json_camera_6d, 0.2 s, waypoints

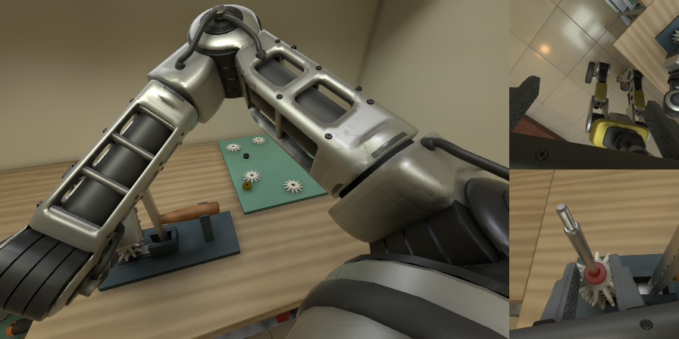R -255 102 367, -36 8 93, 89 -27 37, 32. L -396 -8 -39, 0 80 60, 70 -43 58, 110. Base. Head -46 37. Camera 1271, 0 -80 -60
{"right": {"position": [-0.255, 0.102, 0.367], "rotation": [-0.282, -0.959, -0.028, 0.889, -0.272, 0.368], "gripper": 0.032}, "left": {"position": [-0.396, -0.008, -0.039], "rotation": [-0.717, -0.416, 0.559, 0.697, -0.428, 0.575], "gripper": 0.110}, "base": [0.000, 0.000, 0.000], "head": [-0.798, 0.640]}

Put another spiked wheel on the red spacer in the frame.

{"right": {"position": [-0.251, 0.094, 0.350], "rotation": [-0.281, -0.959, -0.028, 0.889, -0.272, 0.368], "gripper": 0.032}, "left": {"position": [-0.396, -0.008, -0.040], "rotation": [-0.717, -0.417, 0.559, 0.697, -0.428, 0.575], "gripper": 0.110}, "base": [0.000, 0.000, 0.000], "head": [-0.797, 0.639]}
